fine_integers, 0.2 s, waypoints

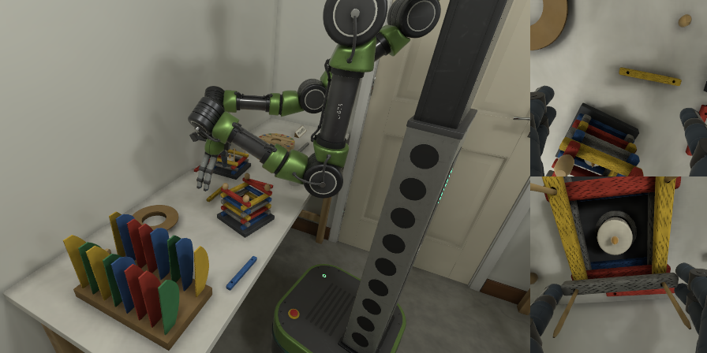R 608 97 862, 11 2 -99, -24 97 -1, 118, tips 0 -68 145, 12 66 147, -12 67 147. L 422 304 903, 12 1 -99, 31 -95 3, 126, tips 0 75 145, 12 -74 147, -12 -74 147. Base. Camera -204 877 1381, 52 -70 -50, -78 -62 5
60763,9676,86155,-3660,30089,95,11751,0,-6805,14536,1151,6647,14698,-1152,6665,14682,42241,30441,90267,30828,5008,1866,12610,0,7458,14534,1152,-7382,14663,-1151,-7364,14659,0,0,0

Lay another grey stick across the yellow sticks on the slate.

60804,9639,86160,-3663,30090,85,12036,0,-7004,14525,1152,6861,14692,-1151,6876,14677,42270,30446,90255,30834,5009,1868,12610,0,7487,14522,1151,-7419,14649,-1152,-7401,14645,5,-2,-1
